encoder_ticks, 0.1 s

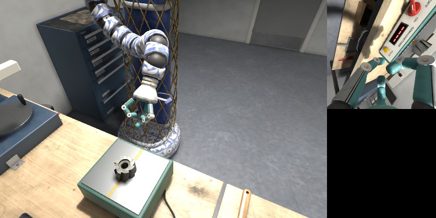R joints -51 13 -15 21 -60 -32 42, 620 394 991, 67 1 -74, 74 0 67, 10, tips 0 1 147, 17 10 108, -17 9 108. Torso joints 654. Camera 1035 734 1528, -66 -36 -66, -46 89 -3
1469,2197,1879,2288,1360,1689,2528,10,0,1,147,17,10,108,-17,9,108,654

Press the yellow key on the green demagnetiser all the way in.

1456,2206,1870,2298,1354,1659,2496,10,0,1,147,17,10,108,-17,9,108,654
